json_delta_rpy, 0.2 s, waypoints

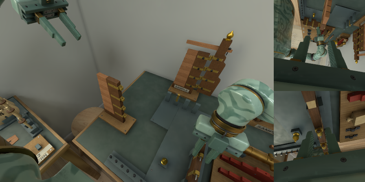R 375 -83 92, -32 2 -95, -7 -100 0, 26. L 387 371 357, -5 -70 -71, 100 -7 0, 40. Base. Camera 182 39 485, 62 34 -71, 48 -88 0

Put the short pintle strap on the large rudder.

{"right": {"position": {"x": -0.4, "y": 0.3, "z": 1.3}, "rotation": {"roll": 0.0, "pitch": -0.1, "yaw": -0.2}}, "left": {"position": {"x": -0.4, "y": 0.2, "z": 0.6}, "rotation": {"roll": 0.0, "pitch": -0.1, "yaw": 0.0}}, "base": {"forward": 0.0, "left": -0.1, "turn_left": 0.0}}
